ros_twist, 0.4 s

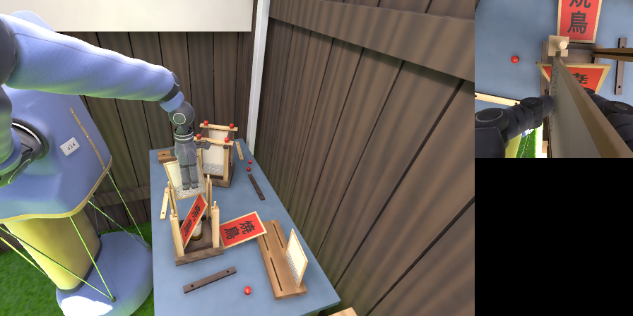R 595 -145 1039, 2 -6 -100, 29 -96 6, 0, tips 0 -10 176, 15 11 178, -15 11 178. Base. Camera 735 -776 1626, 4 80 -60, 100 -1 5

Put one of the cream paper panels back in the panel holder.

twist: {linear: {x: -0.001, y: 0.003, z: 0.123}, angular: {x: 0.00, y: 0.00, z: 0.00}}
gripper: {position: 0.000}
thumb: {thumb_x: 0.000, thumb_y: 0.000, thumb_z: 0.000}
index: {index_x: 0.000, index_y: 0.000, index_z: 0.000}
middle: {middle_x: 0.000, middle_y: 0.000, middle_z: 0.000}
cmd_vel: {linear: {x: 0.000, y: 0.000}, angular: {z: 0.000}}
